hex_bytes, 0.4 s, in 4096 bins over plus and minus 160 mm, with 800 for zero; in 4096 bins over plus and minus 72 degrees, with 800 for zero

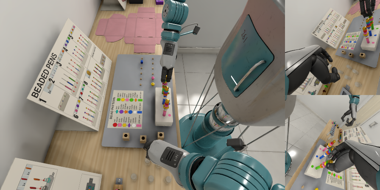R 92 485 410, 0 100 0, -26 0 -97, 18, tips 15 30 125, 24 64 126, 6 64 125. L 48 448 85, 0 100 0, 85 0 -53, 13, tips 17 -27 106, 17 -66 107, 6 -44 74. Base. Camera 660, -1 84 55, 100 1 0

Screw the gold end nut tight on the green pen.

7E580B80280A7FB5CACF8800800800800800800800800800800800800800800800DD2800800800800800800800800800800800800
